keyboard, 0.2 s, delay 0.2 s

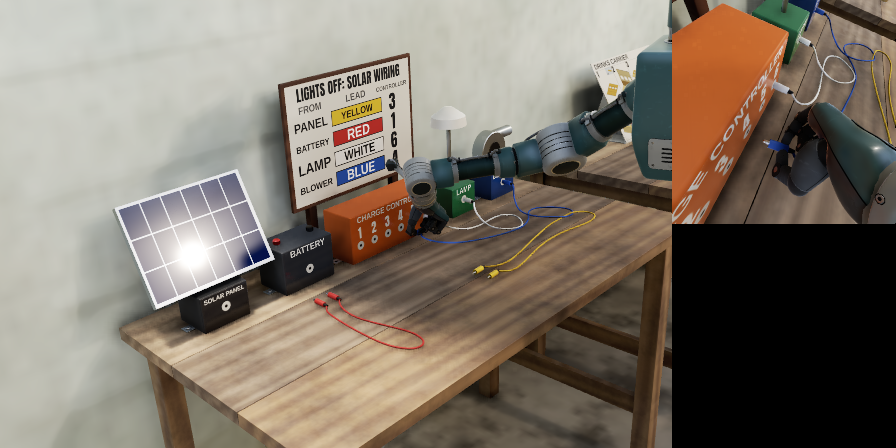R 147 735 1706, -35 93 14, 72 17 67, 1, tips 18 34 106, 19 56 108, 6 45 64, -10 43 57, -22 41 51. Base. Camera 770, -3 37 93, 100 8 0

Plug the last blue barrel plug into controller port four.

> a6 w6 e1 x1
